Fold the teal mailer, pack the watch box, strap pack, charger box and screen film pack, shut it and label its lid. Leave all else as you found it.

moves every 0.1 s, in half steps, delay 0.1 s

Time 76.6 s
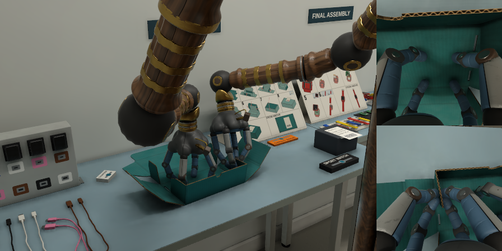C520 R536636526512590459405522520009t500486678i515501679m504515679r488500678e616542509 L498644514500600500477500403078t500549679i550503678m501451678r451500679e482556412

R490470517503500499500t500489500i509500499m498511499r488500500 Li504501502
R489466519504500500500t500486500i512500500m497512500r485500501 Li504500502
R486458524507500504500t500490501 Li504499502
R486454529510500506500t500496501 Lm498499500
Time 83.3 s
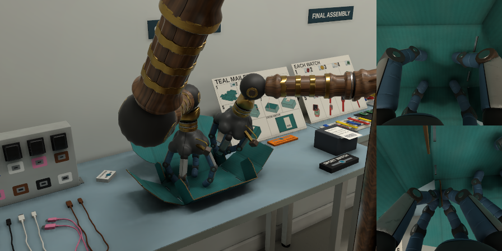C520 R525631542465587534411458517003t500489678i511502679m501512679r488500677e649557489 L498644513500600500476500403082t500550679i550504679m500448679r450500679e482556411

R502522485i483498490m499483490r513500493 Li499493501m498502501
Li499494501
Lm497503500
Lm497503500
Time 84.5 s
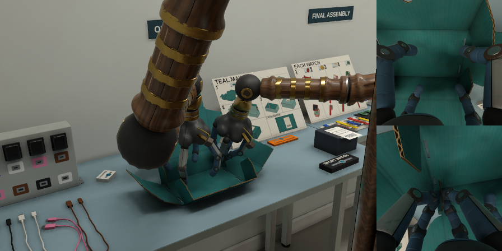C520 R527634538475593526411467533001t500491677i511503679m501512678r489500676e644559487 L498629507497599511477510403120t500569679i572499679m499429679r430500679e484562399

R495514488486518488500 L488428452512500507500
R492514486491522488500 L487438454510500508500e518516446
R492512486497524494500 L484448455508500507500e493506450
R492512486504522497500 L482458454508500507500e467492452
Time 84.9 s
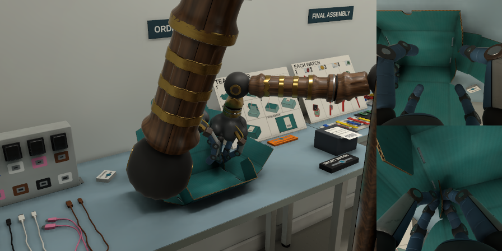C520 R526635536486596522415476547001t500491677i511503679m502512678r490500676e636559489 L496614498494597522476520405121t500570679i570500679m500430679r430500679e491567383

R492512486508524498500 L480466450508500507500e444480448
R492514486511528497500 L474480440506498506500e422470438
R493518484510530494500 L468496430506494506500e429468426
R494522485503522490500 L463504422507490504500
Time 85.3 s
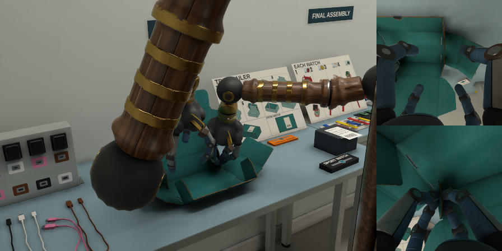C520 R524636535492594532425473560001t500491677i511503679m502512678r490500676e631561486 L491608487488595528476524406121t500570679i570500679m500430679r430500679e480564370

R500524488495512488500 L460508420507484504500
R502520492493504492500t500520486m499468477 L455512420505480503500
L454514422504478500500
R503518495495500497500 L451516427504476500500e455452425
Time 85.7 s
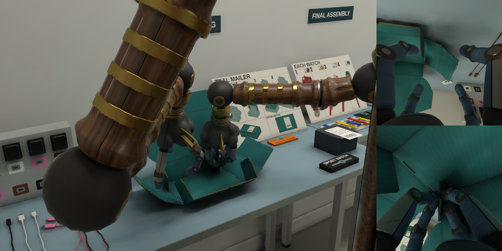C520 R523638534500594533428477566001t500491677i511503678m501512678r490500676e624560486 L481610470482593531488530405120t500570679i570500679m500430679r430500679e472558349

L448520432503476502500e427432441
L448526441503480502500e424428456
L449534449504482500500e433432465
L449546456503482499500e454448472
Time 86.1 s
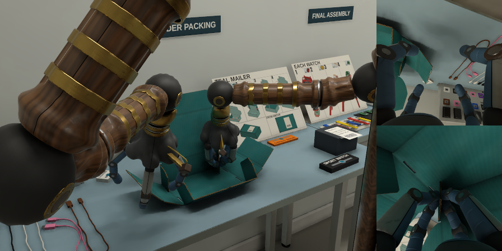C520 R523638534500594533428477566001t500491677i511503678m501512678r490500676e624560486 L470615455475592532503533406120t500570679i570500679m500430679r430500679e460545335

L451552464503486499500e485472473
L469534478502492501500
L490510492
hold
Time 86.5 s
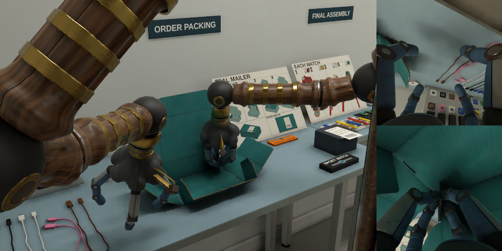C520 R523638534500594533429477566001t500491677i511503678m501512678r490500676e624560486 L461624449473591531512535407120t500570679i570500679m500430679r430500679e455538329

hold
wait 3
L503500502
hold
hold
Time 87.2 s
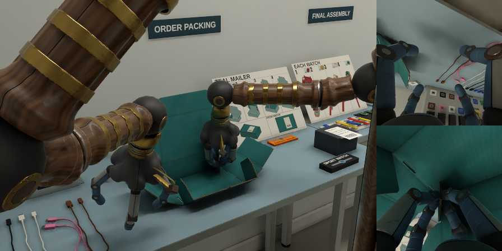C520 R523638534500594533429477566001t500491677i511503678m501512678r490500676e624560486 L461624449473591531512535407120t500570679i570500679m500430679r430500679e455538329

L502498501
hold
L503518502
L506556501497498501500
L511566504495496504500
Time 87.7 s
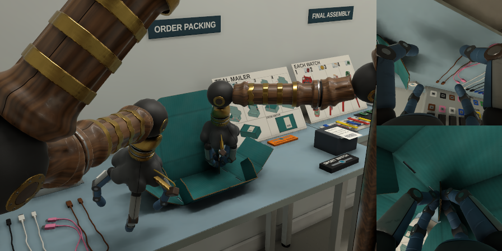C520 R523638534500594533428477566001t500491677i511503678m501512678r490500676e624560486 L461629449472591530512534407120t500570679i570500679m500430679r430500679e456540331

L519546506499496506500e514524524
L536520513504494509500e501516530
L556504522509488512500e518528533
L569496532512484511500e531538540
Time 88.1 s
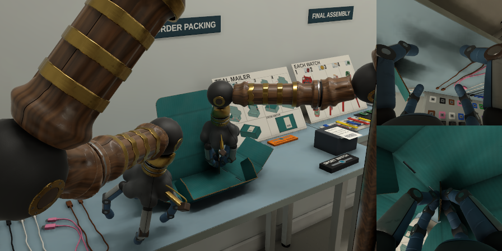C520 R523638534500594533429477566001t500491677i511503678m501512678r490500676e624560486 L468635452465588531515538409120t500570679i570500679m497430679r430500679e460545337

L575496535513486510500m503500500e520534550
L568498533513492510500m503500500e521530544
L560496531512494507500
L549494532515496502500m502501499
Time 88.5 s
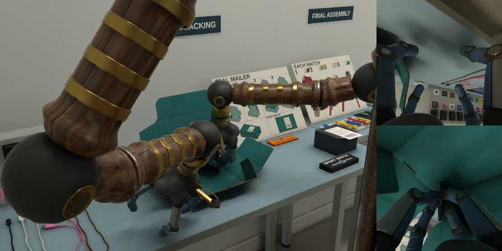C520 R523638534500594533428477566001t500491677i511503678m501512678r490500676e624560486 L481635459457583535519547414120t500570679i570500679m500430679r430500679e463551344

L536492534520500497500
L526492535524504490500
L517490539528506483500
L512490541527508481500i500498500m500499500
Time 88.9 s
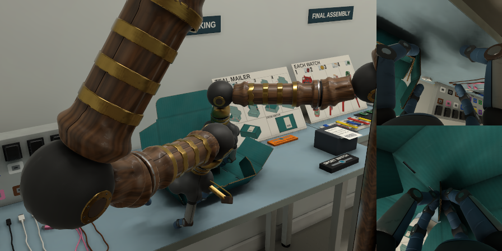C520 R523638534500594533428477566001t500491677i511503678m501512678r490500676e624560486 L488633468462578550523560423119t500570679i570502679m501432678r430500679e467553344

L513492539521510482500
L516496534516510488500m501498501
L522496530511510492500i501496500
R506516494 L522498522507508495500m501497501
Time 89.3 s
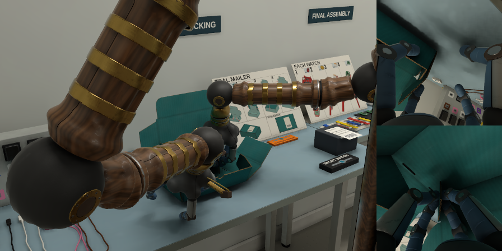C520 R523638534500594533428477566001t500491677i511503678m501512678r490500676e624560486 L491632475473574561524567429119t500570679i569502679m499431679r430500679e465552343

Li502495500m502498500
hold
Li502494500m506497500
hold
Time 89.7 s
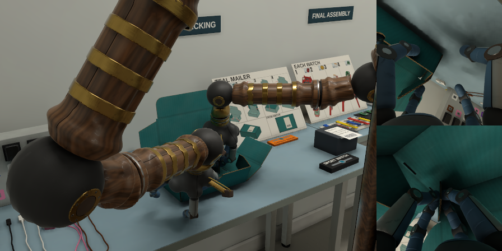C520 R523638534500594533428477566001t500491677i511503678m501512678r490500676e624560486 L492632477475573563523568430120t500570679i569502679m497430679r430500679e465552343

L505498503t500484501i491498501m500487500r510500501
Lm500486500
Lt500484500m500486499r510500500
Lt500487499i495498500m501489499r511500500
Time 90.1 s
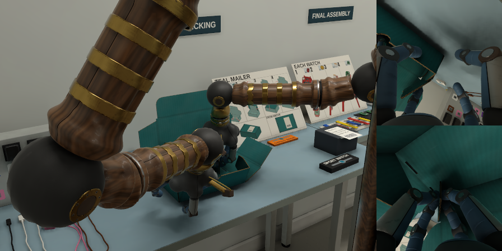C520 R523638534501594533428477566001t500491677i511503678m501512678r490500676e624560486 L493632478475573563523568430117t500556680i562502680m495419679r438500680e465552344

Li496498500m503496499r511500499
Li495498500m504505500r510500499
hold
hold
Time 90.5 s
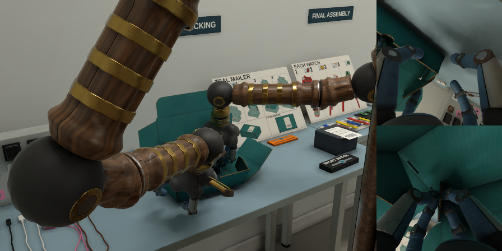C520 R523638533501594533428477566001t500491677i511503678m501512678r490500676e624560486 L493632478476574563523568430109t500545679i558502680m497416678r450500679e465552344

hold
hold
L504500505500510500500
L507502508501520498500
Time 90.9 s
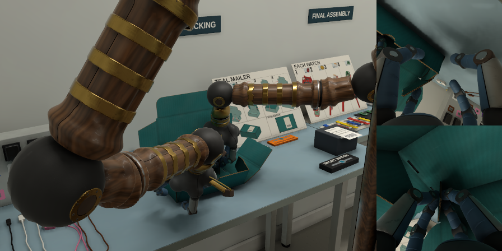C520 R523638533500594533428477566001t500491677i511503678m501512678r490500676e624560486 L493632478477573564521568430107t500545679i556502680m498419678r451500679e464551344

R503516495 L508502511501524498500
L508502514501526498500
L510502515502526497500i500498500r504500500
L508502514502526497500i498498500
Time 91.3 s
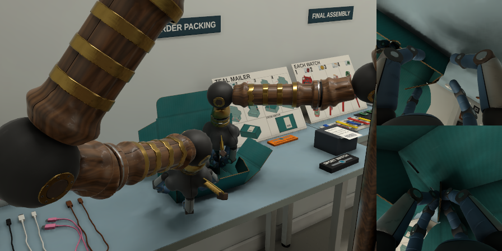C520 R523638533500594533428477566001t500491677i511503678m501511678r490500676e624560486 L495632481490573568509569428106t500545679i555501680m496420678r452500679e455545347

R505516496 L506502510505526498500i496498500
L505502507509524500500i495498500
L505502507510524499500
R505518496 L505502507510524499500m503502500
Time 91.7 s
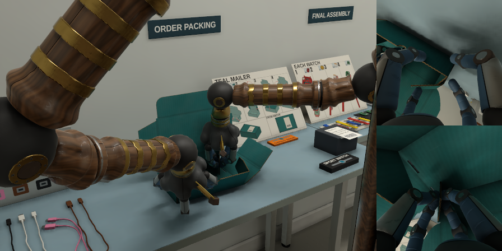C520 R523638533500594533428477566001t500491677i511503678m501512678r490500676e624560486 L496633482502569572499572431107t500545679i551501680m496419678r455500679e450541349

L502502508512524500500
L503502506512524500500
L504502505i499499500
Li498499500r503497500
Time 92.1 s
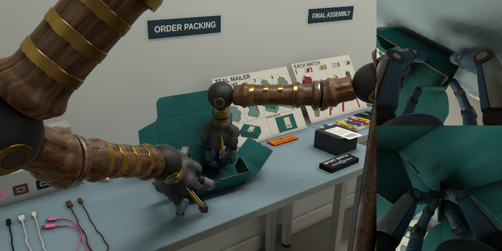C520 R524638533500594533428477566001t500491677i511503678m501512678r490500676e624560486 L496633484514563576488578438106t500545679i550500680m498419678r453502679e446537349

L505500503500502500500i496499500r505495500
Li495499500r508493500
Li494498499r509491499
L506502506498502499500i494498499m501503500r510490498
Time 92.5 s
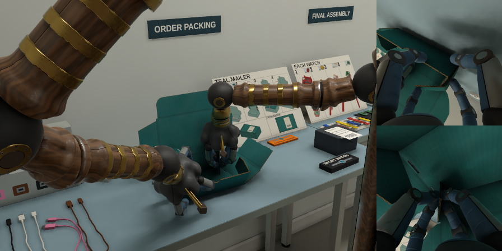C520 R524638533500594533428477566001t500491677i511503678m501512678r490500676e624560486 L496633484514563576488578438107t500545679i549500680m498419678r453502680e446537349

L501508510493502492500
L498512515488498484500
L501514519488492480500
L505512519491486479500
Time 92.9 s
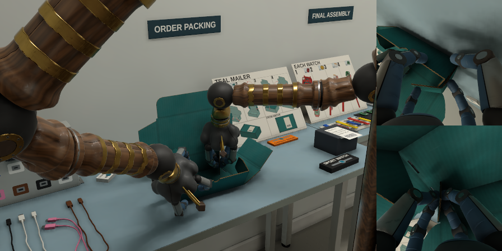C520 R523638533500594533428477566001t500491677i511503678m501512678r490500676e624560486 L495635485518566573498575434107t500545679i546499680m499419678r455495679e443534354

L510508519495482481500
L512506520496478482500
L512504523495476484500
L512504523495476488500i500497500r506499499
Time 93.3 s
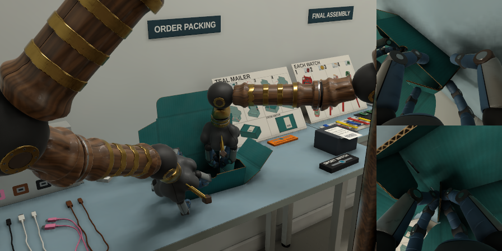C520 R524638533500594533428477566001t500491677i511503678m501512678r490500676e624560486 L495636487514565574516573433106t500545679i544501679m500419678r456493678e447539352

L512504523493476492500i500496500
L512504523492476493500
L511504522496484495500
hold
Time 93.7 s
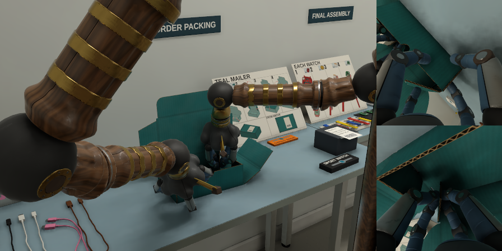C520 R524638533500594533428477566001t500491677i511503678m500512678r490500676e624560486 L495635489505568574531569435106t500545679i540504677m500420678r454491679e456546349

R501518494 L507506513
hold
L507506513497500498500t500498499i502495501m500505501r504509499
L503504515489506499500t500494498i496495500m500511501r509509498
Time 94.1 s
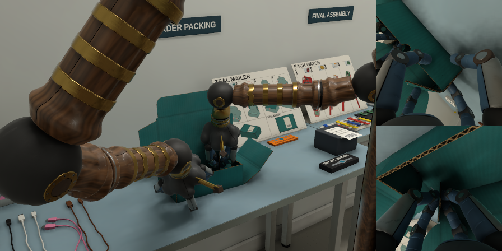C520 R524638534500594533428477566001t500491677i511503678m500512678r490500676e624560486 L495635490504568573531569435106t500545679i540505677m500420678r453492679e457547349

L502504517483510497500
L502506517480508498500r510506498
L505506516479504500500t500499500
L506506515479502500500
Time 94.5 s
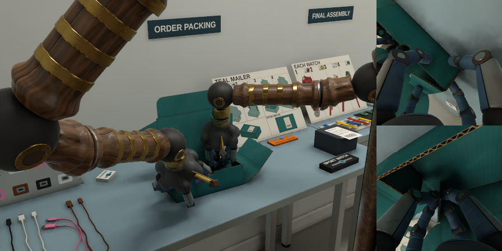C520 R524638534500594533428477566001t500491677i511503678m500512678r490500676e624560486 L495635490508575566527562426092t500540677i540507677m500428678r454497678e448540358

L506506515479502500500
L506506515478504499500
L506506515479504497500
L507506513479504497500
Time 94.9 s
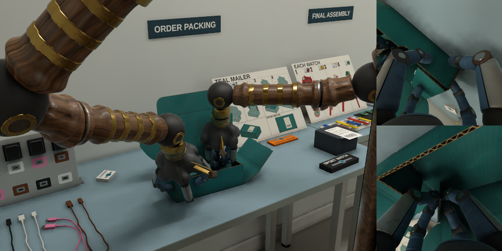C520 R524638534500594533429477566001t500491677i511503678m500512678r490500676e624560486 L495635491509583554525551417092t500540677i539508677m500428678r454499678e440533371

L507506513478504499500i497492500
L507506513478504499500t500508501i509496502m500517501r499501500e483458584
L507506513479504497500t500508502i511494503m500530500r498501501e486456584
L506506510476504498500i513493503m500534499e492460580
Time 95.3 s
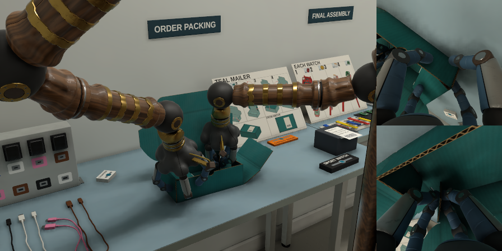C520 R524638534500594533429477566001t500491677i511503678m500512678r490500676e624560486 L495635492511590541522538410091t500543678i541509677m500433679r452501678e435524386

L505504507476504498500i510491502m500529497e498462577
L503502506476504498500t500501500i507491501m499519496r503498500
L503500506475504500500i505490501r504498500
L503500506473504499500i503489501m498504499r505498500
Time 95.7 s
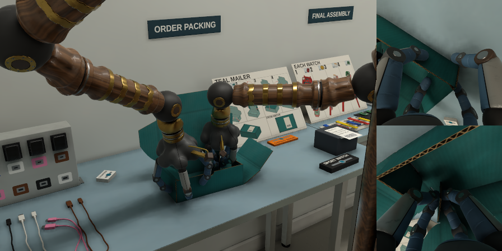C520 R524638534500594533429477566001t500491677i511503678m500512678r490500676e624560486 L495636493513596523518520404064t500548679i551506679m502464677r449501680e434514405

L503500506473502499500i502488501m497500500r506497499
L503500506i501487501m497496501
L504502505494500499500i500486500m497494501r507498498
Li500486500m498491501r508498498
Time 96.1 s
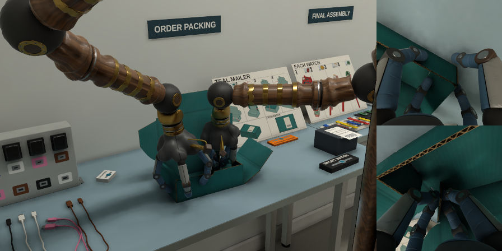C520 R524638534500594533429477566001t500491677i511503678m500512678r490500676e624560486 L495636493514598511516509402064t500548679i550504679m501464677r448500680e436511412

Li500485500m498490502r509498498
Lm498491502r510498498
Li499485500m498492502
L502500505499500502500t500497500i497491500m499500501r506500498
